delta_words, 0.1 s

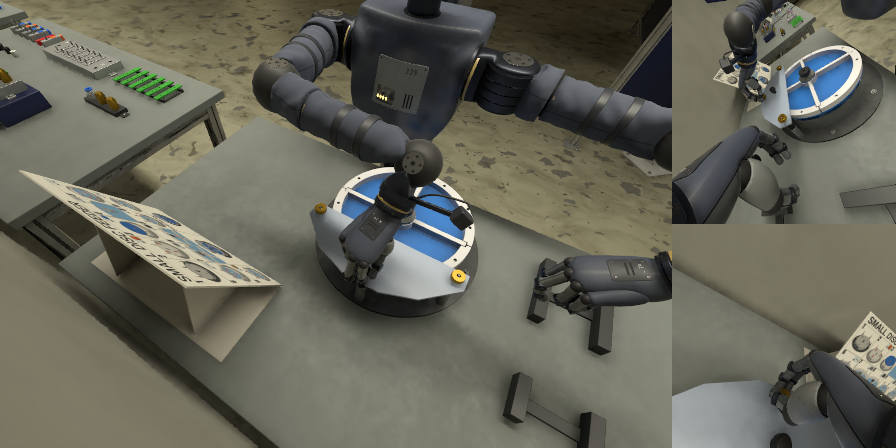R 65 510 273, 0 100 0, -73 0 -68, 2, tips 27 45 120, 23 58 124, 7 65 125, -10 43 56, -22 42 50. L 382 470 210, 0 100 1, 96 0 -26, 36, tips 15 -21 124, 24 -72 126, 6 -72 126, -10 -40 66, -21 -39 59. Base. Camera 641, 1 80 60, 100 -1 0

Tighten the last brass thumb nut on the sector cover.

R left 2 up 1 away 3 cw 1 close 2t493514494i499490496m499483492r500500500l501500500 L left 1 up 1 away 1 tipaway 0 open 1t500500500i500500500m500500500r500500500l500500500 B500500500
